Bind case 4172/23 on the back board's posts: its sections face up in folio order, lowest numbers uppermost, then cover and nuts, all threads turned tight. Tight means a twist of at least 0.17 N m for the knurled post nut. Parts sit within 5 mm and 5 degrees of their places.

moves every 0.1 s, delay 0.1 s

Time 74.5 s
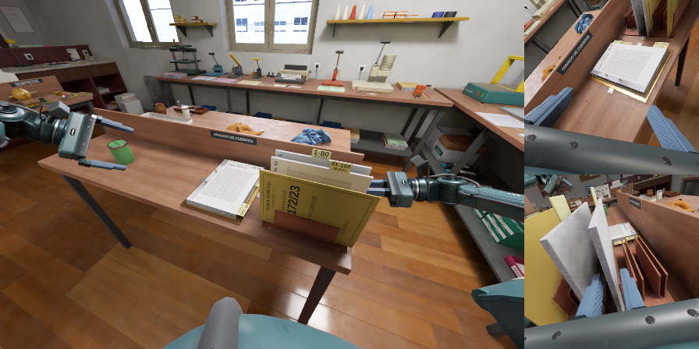C538 R574597356410526535536500593026e629549269 L402569366569557544506556417110e380544270 E490538

hold
hold
hold
hold
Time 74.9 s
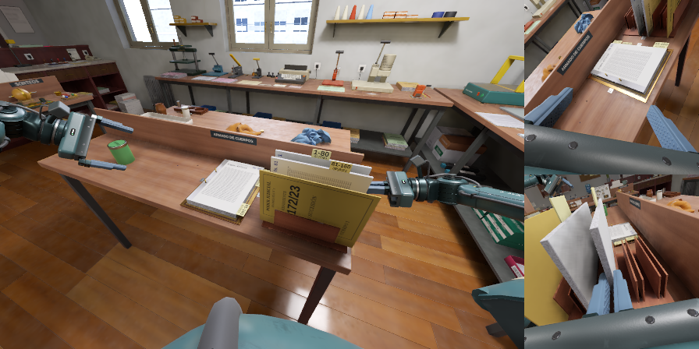C538 R574597356410526535536500593007e629549269 L402569366569557544506556417110e381544270 E490538

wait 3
R500493500
R500483500
R500465500
R499451500
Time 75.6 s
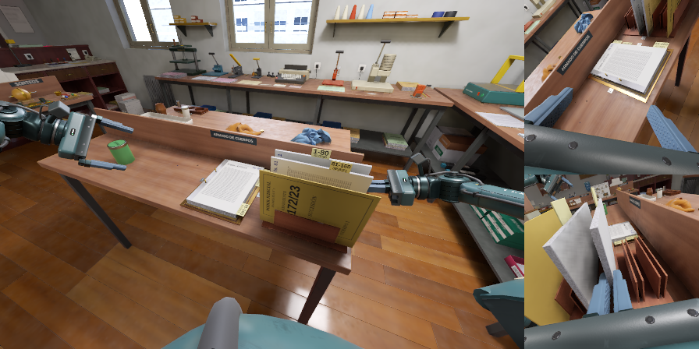C538 R574593356410528534536500593007e630547266 L402569366569557544506556417110e380544269 E490538

R499443500
R499440500
R500440500
R499441500
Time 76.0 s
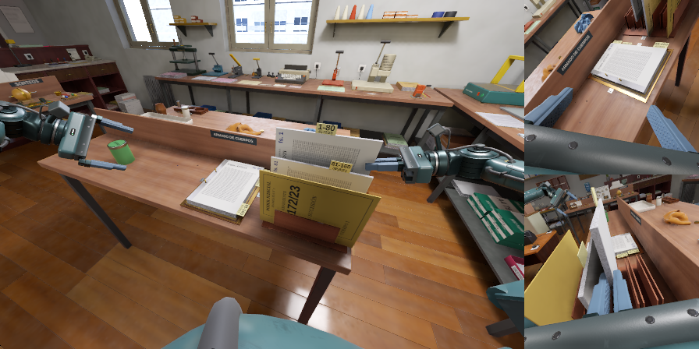C538 R574570356411528535536500593007e632544262 L402569366569557544506556417110e380544270 E490538

R500441500
R498442500
R495444501501500504500
R489451502500501505500
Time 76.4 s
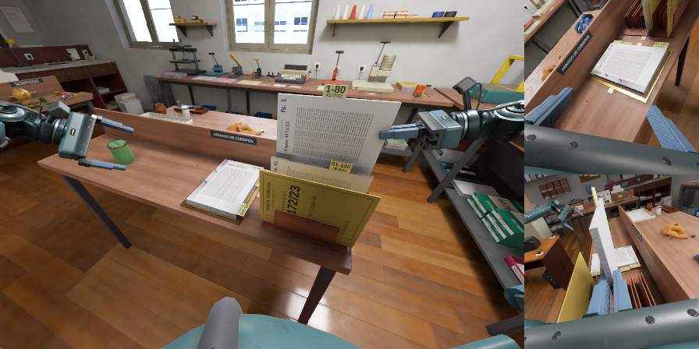C538 R574546356411528535536500593007e631542263 L402569366569557544506556417110e380544270 E490538

R482460504500503507500
R473469506500505509500
R464479508499506511500
R455487509498508513500e497498507
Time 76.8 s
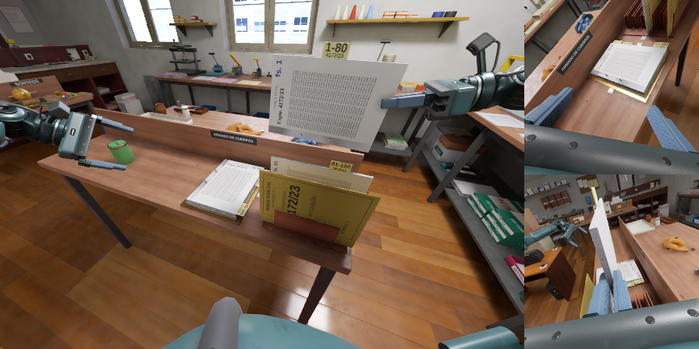C538 R565530358410520539541504591007e630542266 L402569366569557544506556417110e380544270 E490538

R449495511498509514500e497498509 Le499498500
R447499511498509514500
R445501511498509515500
R444502512498510515500
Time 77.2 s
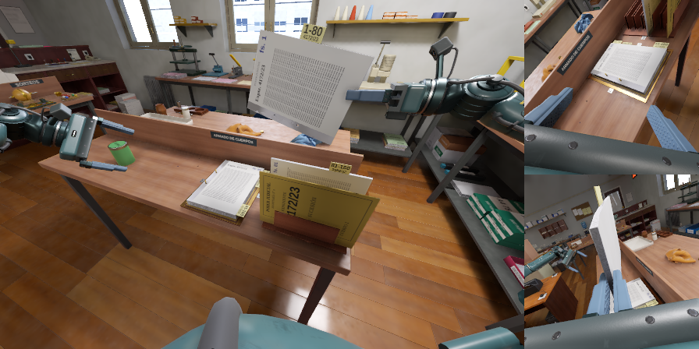C538 R544529362413505549549516585007e628544272 L402570366569557544506556417110e380545270 E490538

R446501512498510514500
R446500512498510514500
R445500511498509515500e474494541
R444500511498509514500e467503546
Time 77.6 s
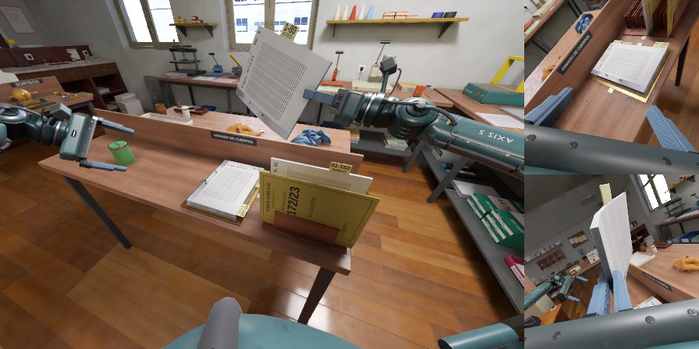C538 R521530367422489562556531577007e620542287 L402570366569557544506556417110e380545270 E490538

R445502512498510513500e460508547
R446500511498510514500
R446502510498509514500
R445502511498509514500
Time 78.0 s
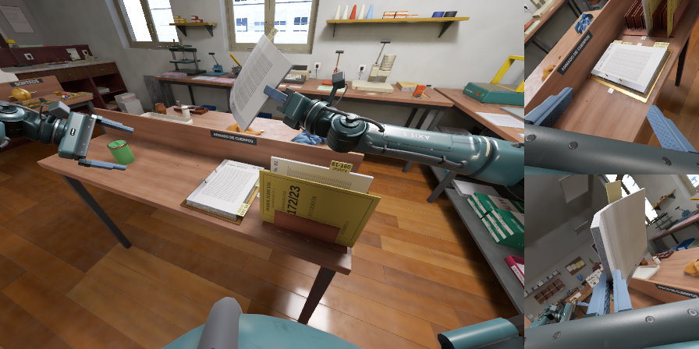C538 R498529372436477573559546567007e601545307 L402569366569557544506556417110e380544270 E490538

R446501511499509514500
R445501511499509514500
R447502510499509514500e429520519
R449503509499509514500e427516512
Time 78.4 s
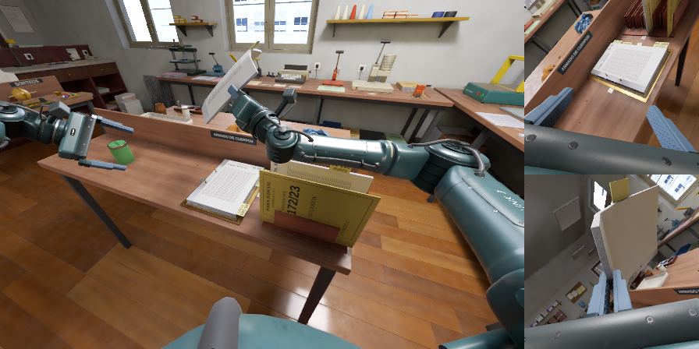C538 R475530377452469582556561556007e572553318 L402569366569557544506556417110e381544269 E490538

R454507507499509514500
R460512505498509514500
R469519502496508514500
R477523499496507514500
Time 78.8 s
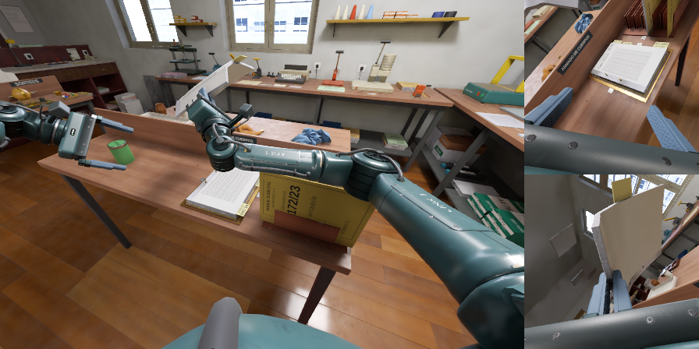C538 R457534380471465589549575545007e545561318 L402569366569557544506556417110e381544269 E490538

R485530496495507514500
R492534494494507514500
R501540491493506514500e481521487
R507546489493506515500e488524486
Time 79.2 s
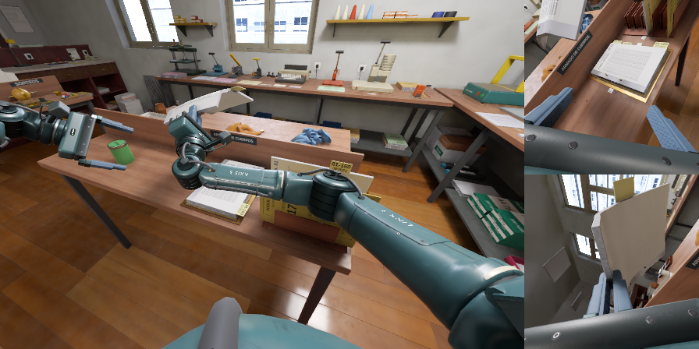C538 R452548378488470595536588532007e532570312 L402569366569557544506556417110e381544270 E490538

R513550487493506515500e495528486
R517552485492505515500e500529486
R519553484491505515500
R518552484492505514500
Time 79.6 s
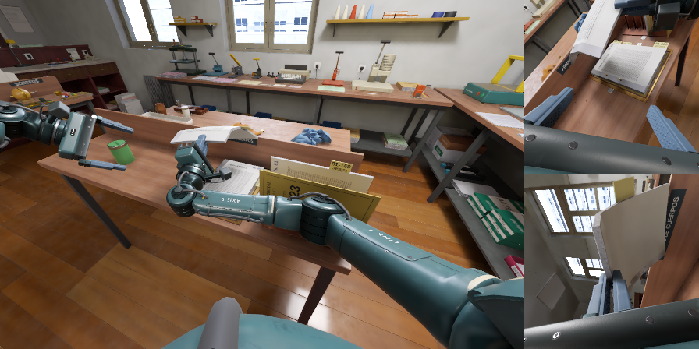C538 R458570373502482598517597517007e532582306 L402569366570557544506556417110e381544269 E490538

R513551484494505511500
R507546485496503508500
R501539485
R498534487500501501500
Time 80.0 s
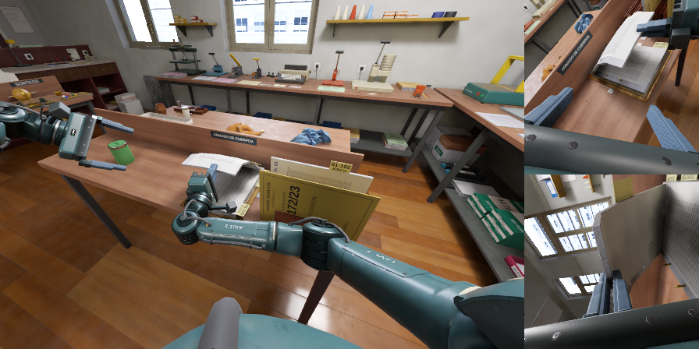C538 R463591366509493599503600507007e532592299 L402570366570557544506556417110e381544270 E490538

R496528488
R497524491
R498517494e496503496
R499510496
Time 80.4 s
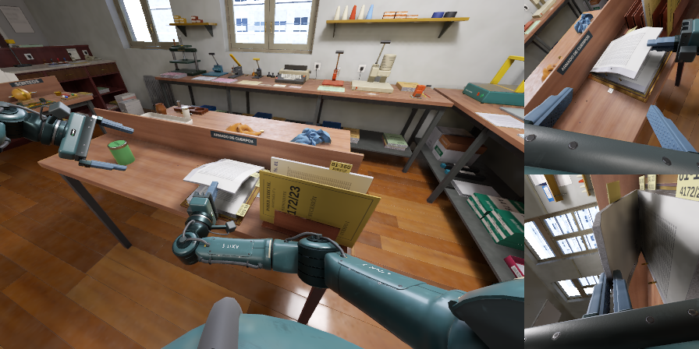C538 R461602362510493599503600506007e529595295 L402570366569557544506556417110e381544270 E490538

R499503499
hold
R500499500
hold
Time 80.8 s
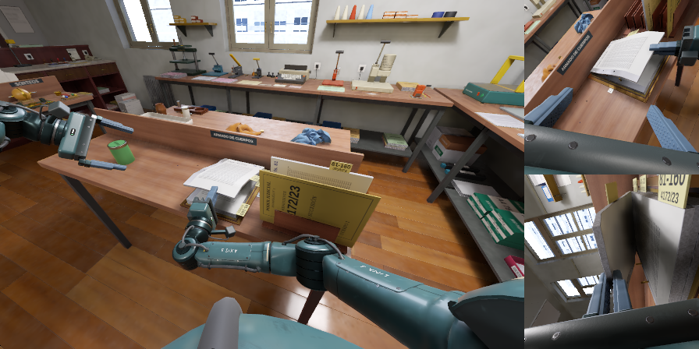C538 R461604361510493599503600506007e529595295 L402569366569557544506556417110e381544270 E490538

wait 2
R499502501
R499505501501499500500
R499507500
R499507499
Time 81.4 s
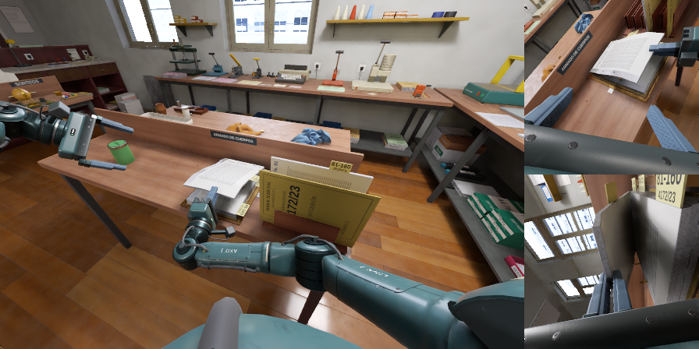C538 R461605361509493599502600506007e529595294 L402569366569557544506556417110e381544270 E490538

R499506498
R499505499
R499504499
R498504498
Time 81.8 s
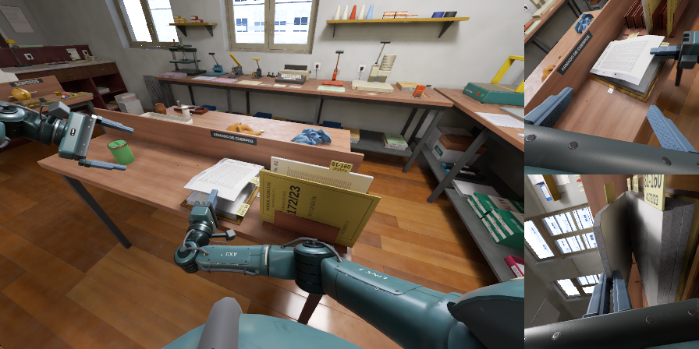C538 R460608361509493599502600506007e528596293 L402569366569557544506556417110e381544270 E490538

R499504497
R500504497
R501504498
R501504499
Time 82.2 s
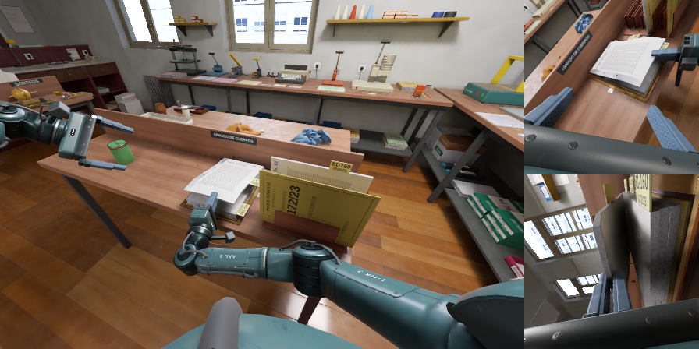C538 R460610360509494599503600506007e527596292 L402569366569557544506556417110e381544269 E490538

R500504500
R499504500
R499504500
R499504499
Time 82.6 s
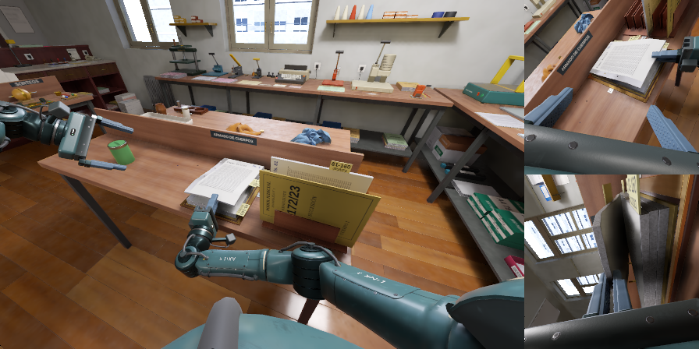C538 R460612360510493599502600507007e526596291 L402569366569557544506556417110e381544270 E490538

R499504499
R500504498
R501504499
R502504499
